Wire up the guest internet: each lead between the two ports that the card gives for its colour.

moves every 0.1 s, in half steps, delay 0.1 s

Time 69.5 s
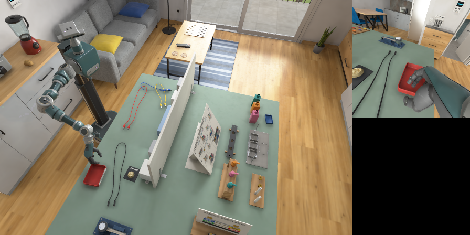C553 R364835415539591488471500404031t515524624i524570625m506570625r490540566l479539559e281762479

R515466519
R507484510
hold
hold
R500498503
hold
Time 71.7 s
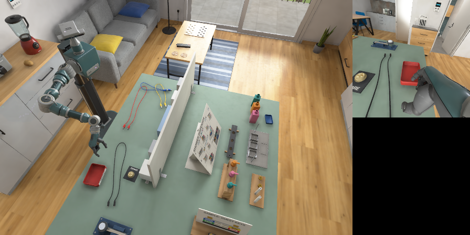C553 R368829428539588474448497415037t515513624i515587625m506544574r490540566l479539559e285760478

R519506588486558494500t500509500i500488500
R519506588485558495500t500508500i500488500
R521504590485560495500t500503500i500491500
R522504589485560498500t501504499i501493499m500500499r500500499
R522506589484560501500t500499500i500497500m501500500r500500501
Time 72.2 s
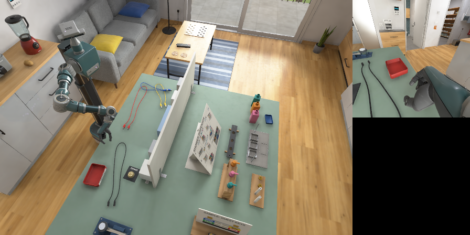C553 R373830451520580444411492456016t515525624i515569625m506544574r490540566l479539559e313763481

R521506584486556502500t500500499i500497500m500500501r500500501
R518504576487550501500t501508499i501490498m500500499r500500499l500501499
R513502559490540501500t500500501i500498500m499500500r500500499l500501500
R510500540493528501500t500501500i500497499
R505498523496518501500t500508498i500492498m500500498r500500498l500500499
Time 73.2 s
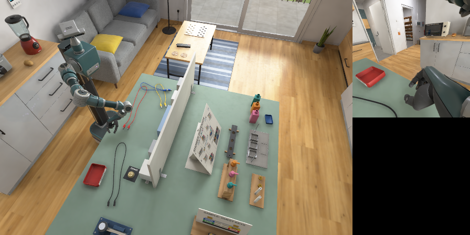C553 R377831468492573433401487498011t515528624i515565625m506544574r490540566l479539560e337763492

B501510504
B502520508
B503531513
B503542517
B504552520
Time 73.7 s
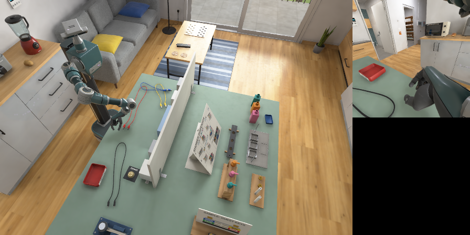C553 R386831477494573432401487496012t515528624i515565625m506544574r490540566l479539560e343763499

B505559523
B505564526
B505568528
B505571528
B505573528
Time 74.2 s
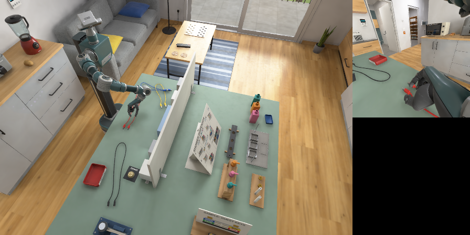C553 R418831515500573432402487486012t515527624i515565625m506544574r490540566l479539560e375763535

B505572528
B505569528
B505564526
B504558524
B504551520
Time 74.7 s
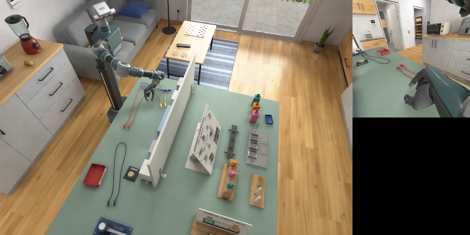C553 R443831552506573432403487478012t515527624i515565625m506544574r490540566l479539560e396763564

B504542517
B503533513
B502522509
B501511504
hold
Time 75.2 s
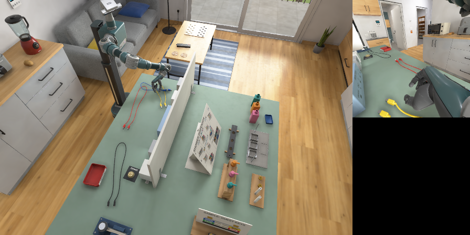C553 R456831574509573433405487473012t515527624i515565625m506544574r490540566l479539560e410763587

hold
hold
hold
hold
R502506496 B500500500
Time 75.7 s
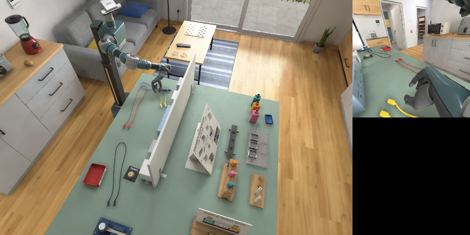C553 R456831574509573433405487473012t515527624i515565625m506544574r490540566l479539560e411763587

R505518482
R510536464
R517550451
R520558446
R520558446
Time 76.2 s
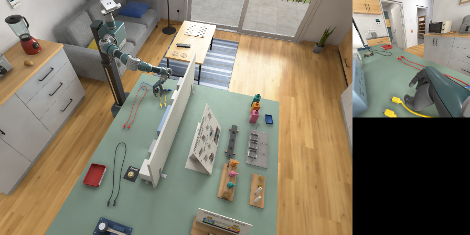C553 R459840565509573433405487473012t515527624i515565625m506544574r490540566l479539560e411767588

R516554452
R513548461500498500500
R508536476
R505528487
R502518496
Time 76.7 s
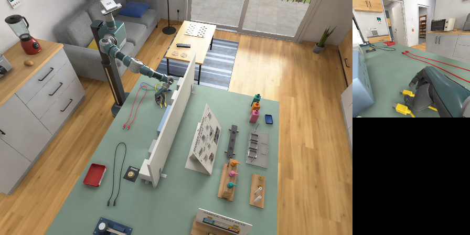C553 R463852555509574433405487473012t515527624i515565625m506544574r490540566l479539560e414778593

R499512499
hold
R497502503
hold
Rt498500500
Rt498502500i500499500
R500500506500500503500t498504500i500496500
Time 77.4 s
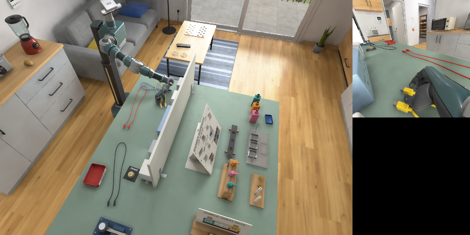C553 R463854554510573433405487472011t516528624i515565625m506544574r490540566l479539560e415780594

R500498508
R498498510t498504500i500496500
Rt498504500i500496500
R498494504i501496500
R497488503t499504500i501496500
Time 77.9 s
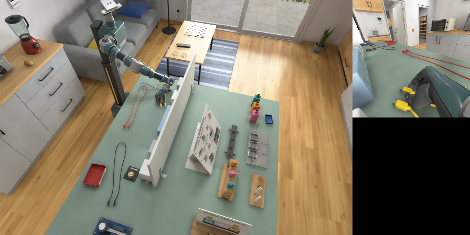C553 R463854555509574433405486472003t516533624i516560625m506543574r490540566l479539560e415780595

R490474507t500504499i500496499
R480462511t502513495i502488495m500500497r500500498l501501498
R467446517t503521491i503480491r500500497l501500497
R457436521t503523490i504479490m500500497r500500497l501500497
R455434522i504479491m500500497r500500497l501500497
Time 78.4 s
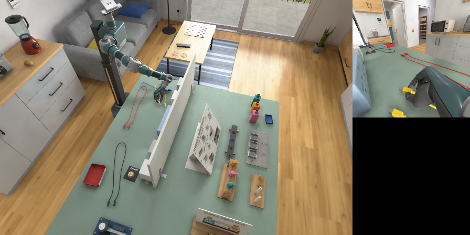C553 R459846557509574433405486472000t515536624i516558625m506544572r490540564l479539558e412774590

R458442522t503522491m500500497r500500497
R468458519m500500497r500500497l500500498
R478472512m500500497r500500497l500500498
R490486507
Rm500500497r500501497l500501498
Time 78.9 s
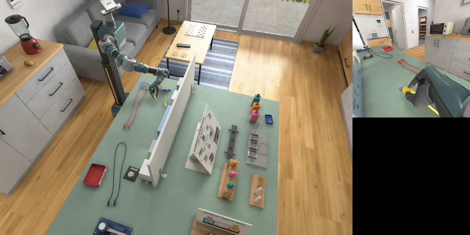C553 R451834561509574433405486472000t515536624i516558625m506544567r491540559l479539554e405763581

hold
Rm500500497l500501498
hold
Rm500501498r499501499l500501499 B499497501
B498491504
B496483507
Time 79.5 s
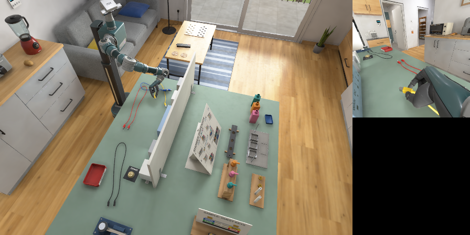C553 R451834561509574433405486472000t515536624i516558625m506545563r490541557l478541552e404763580

R496500498r500502499l500501499 B494475510
B492469513
B491463516
B490458518
B489454519
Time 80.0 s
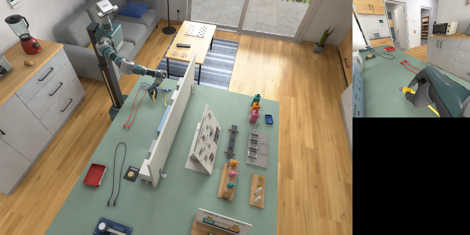C553 R449835553512574433406486468001t515536624i516558625m506545563r490543556l478542551e401763569

B488450521
Rt504522492 B488447523
B487445524
B487444524
B487443524
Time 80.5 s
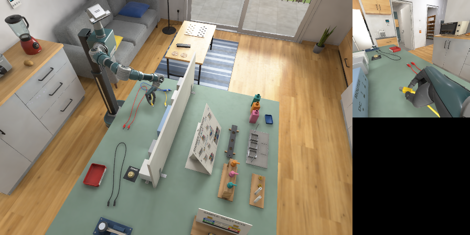C553 R446835539516574434409486462001t516536624i516558625m506545563r490543556l478542551e398763554

B487444524
B487446523
B488449522
B489452520
B490456519
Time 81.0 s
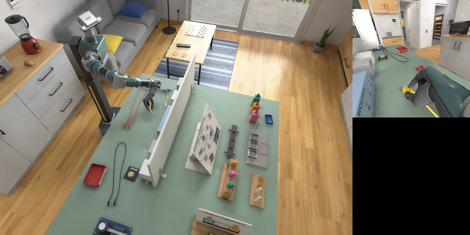C553 R444835523522574436412486454001t516536624i516558625m506545563r490543556l478542551e395763534

B490461516
B492466514
B493473511
B495480509
B497487506
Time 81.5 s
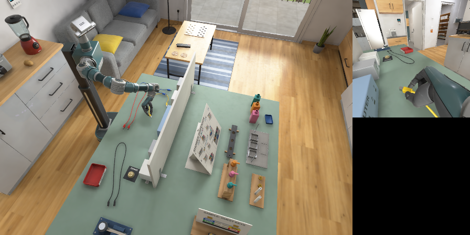C553 R444835511525574437415486449001t516536624i516558625m506545563r490543556l478542551e394763518

B499493503
hold
hold
hold
hold
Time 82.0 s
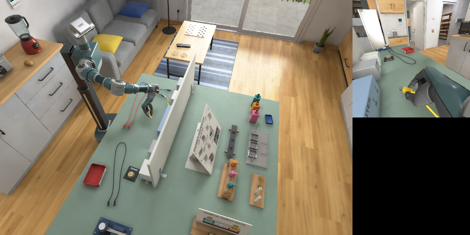C553 R444835510526574437415486449001t516536624i516558625m506545563r490543556l478542551e394763517

hold
hold
R499500499503498494500
R497500494507494490500
R495502486515488481500
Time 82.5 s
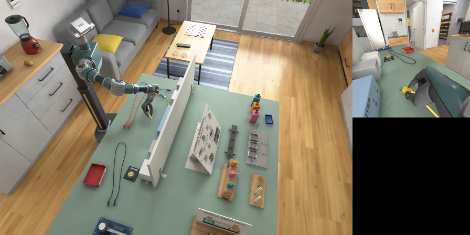C553 R444835509527574438416487448001t516536624i516558625m506545563r490543556l478542551e394763516

R497506479521484472500
R495508472528480466500
R496510469531478463500
R497510467534476463500
R498510469535476465500
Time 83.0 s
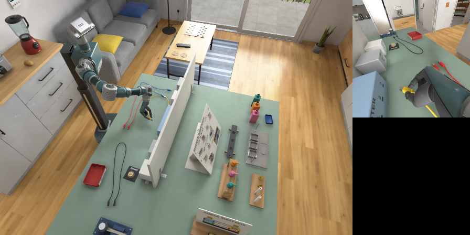C553 R445837504552574458424518437001t516536624i516558625m506545563r490543556l478542551e381760500

R500510467540476466500
R498510466541476468500
R499512463542476466500
R499512463544476468500
R500514465545476472500
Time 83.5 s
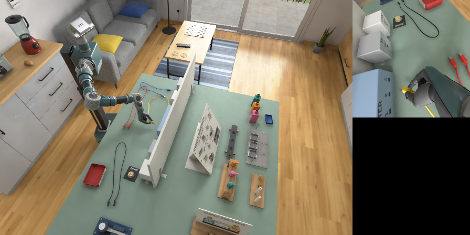C553 R446840497578562496449560438001t516536624i516558625m506545563r490543556l478542551e355763483

R500514465545476475500
R501514469542478478500
R500514470540480479500
R501512475536484483500
R502512476532486487500
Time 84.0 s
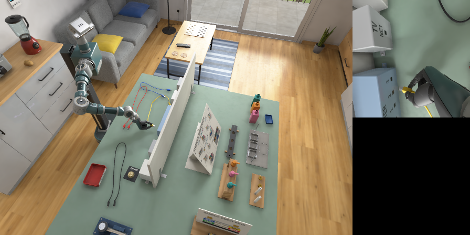C553 R447842490587539532476588459001t516536624i516558625m506545563r490543556l478542551e338766478

R504512480529488490500t504522491
R502512482527488488500
R501512483532486487500e510536505
R501510483533484489500e520542506
R500506489527488491500e522536507
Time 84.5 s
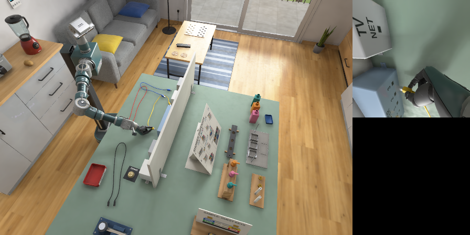C553 R448845484586519548489598483001t517536624i516558625m506545563r490543556l478542551e338770478

R502500493517492492500
R499500501509496495500
hold
hold
hold
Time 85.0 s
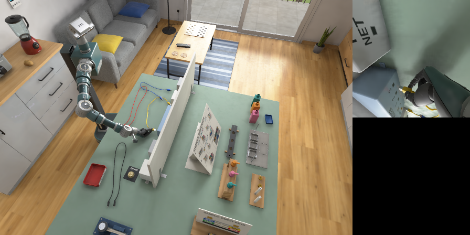C553 R448846482583506556495600497001t517536624i516558625m506545563r490543556l478542551e340775479

R504500502497498500500
R511502500493498498500
R517504498490498495500
R519504496490498495500
R514502498
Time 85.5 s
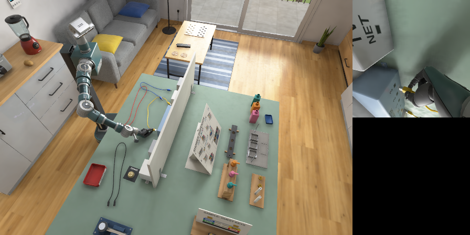C553 R450847482582507556496600493001t517536624i516558625m506545563r490543556l478542551e342776480

R508500500
R501498501499500499500
hold
hold
hold
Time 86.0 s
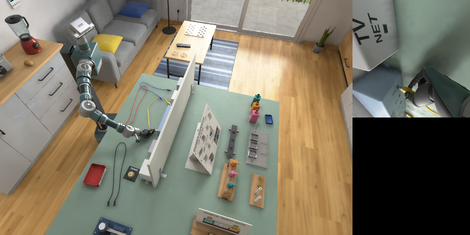C553 R453848481582508557498599490001t517536624i516558625m506545563r490543556l478542551e344777480

R500498500
R501498499
R506498497
R510498499
R511498500
R513498499
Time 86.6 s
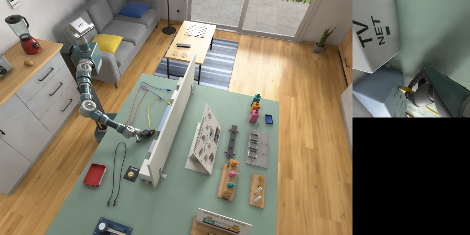C553 R454848480582508557498599490001t517536624i516558625m506545563r490543556l478542551e346778481

R510498499
R510498499
R508496500
R507496502
hold
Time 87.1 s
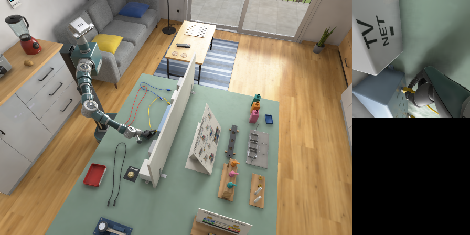C553 R456848479582508557498599490000t516536624i516558625m506545563r490543556l478542551e348779482

hold
R508496503t505528486i506473486
R513494505t505530485i506471485
R517492503
R521490505
R524488505
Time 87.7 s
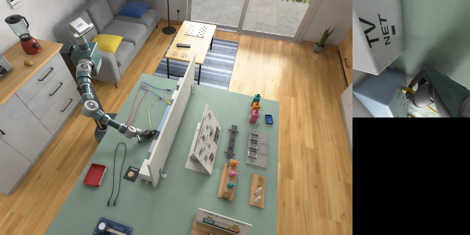C553 R457848479582508557497599490000t515537623i516558625m506545563r490543556l478542551e349779482

R525488507
Rt504528486i506469484
hold
R517490506
hold
hold
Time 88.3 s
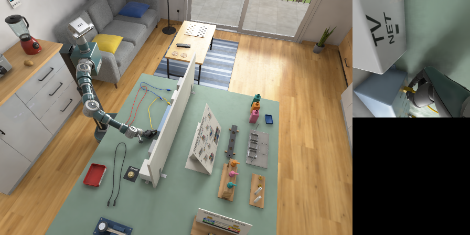C553 R458848479582509557497599490000t515538623i516559625m506545563r490543556l478542551e351780483

R507494505t502515495i503483494
R499498501t500499500i500499500
R499500501i500501500
R500498503t500499500i500501500
R497498503t500499500i500502500
R492496500t500498500i499502500
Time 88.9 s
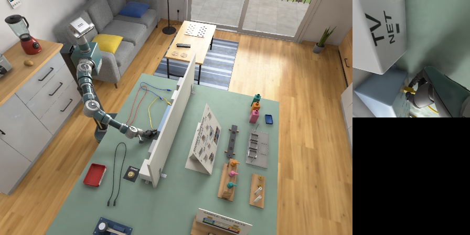C553 R459848479582508557498599490003t514535623i516561625m506545563r490543556l478542551e350780483

R483494494t500493500i499505500m500498503r500499504l500498503
R476490489i500504500m500499504
R468484486t501495501i500502500m500499508r500498507l501498506
R464476487r500500504
R459460489m500501504r500501503
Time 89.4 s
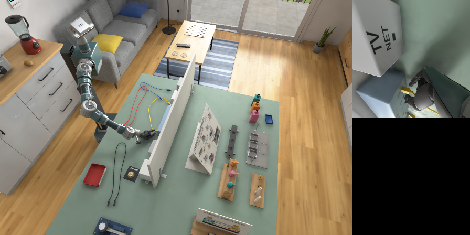C553 R452845476582508557498599490012t515528624i515566626m506543570r490541563l479539556e344777480

R459442494m500500502r500500502l500500502
R463424499m500500502l500500502
R469416504m500500502
R476416506m500500502r500499501l500500501
R481426506
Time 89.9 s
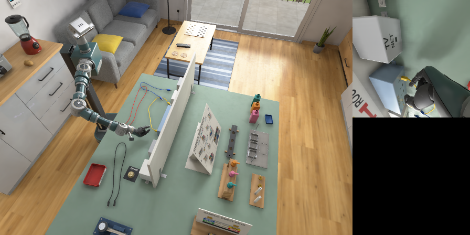C553 R444827475582508557498599490012t515528624i515566626m506544573r490541565l478539559e331769477

R487446507r500499501
R491464505
R496482504r500500501l501500501
R497492503
hold
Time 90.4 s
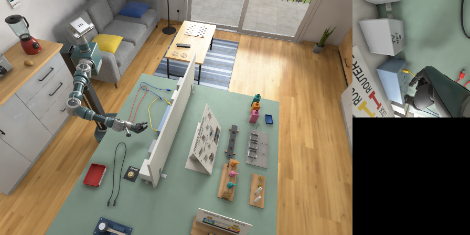C553 R442819476582508557498599490012t515528624i515566626m506543574r490540566l479539560e327767477

hold
B501503499
B503511494
B507522488
B511535481
B514545476
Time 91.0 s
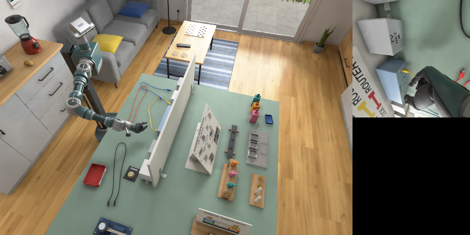C553 R441820478583507555498599490012t515528624i515566626m506543574r490540566l479539560e325767484

B517554472
B520560468
B521565465
B522567464
B522566465
